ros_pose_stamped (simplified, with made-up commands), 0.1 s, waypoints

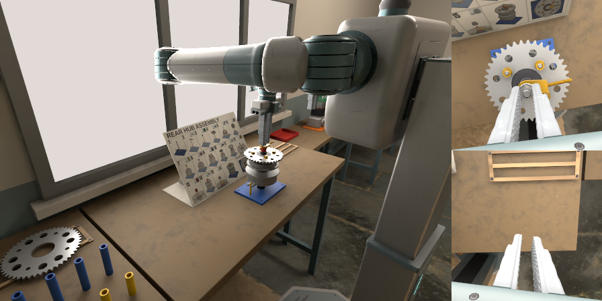R 434 -319 295, 0 1 -100, 0 -100 -1, 16. L 390 53 222, 0 0 -100, 12 -99 0, 18. Base. Camera -228 752 579, 71 -58 -40, -63 -78 1
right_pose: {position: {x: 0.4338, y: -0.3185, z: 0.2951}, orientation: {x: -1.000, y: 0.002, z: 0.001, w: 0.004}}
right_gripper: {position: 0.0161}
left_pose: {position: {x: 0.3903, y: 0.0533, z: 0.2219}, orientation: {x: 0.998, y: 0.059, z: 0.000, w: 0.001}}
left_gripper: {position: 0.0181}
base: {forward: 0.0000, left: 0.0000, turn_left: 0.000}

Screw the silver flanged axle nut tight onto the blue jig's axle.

right_pose: {position: {x: 0.4340, y: -0.3189, z: 0.2951}, orientation: {x: -1.000, y: 0.004, z: 0.001, w: 0.000}}
left_pose: {position: {x: 0.3904, y: 0.0523, z: 0.2216}, orientation: {x: 0.989, y: -0.151, z: -0.001, w: 0.001}}
left_gripper: {position: 0.0000}
base: {forward: 0.0000, left: -0.0003, turn_left: 0.000}
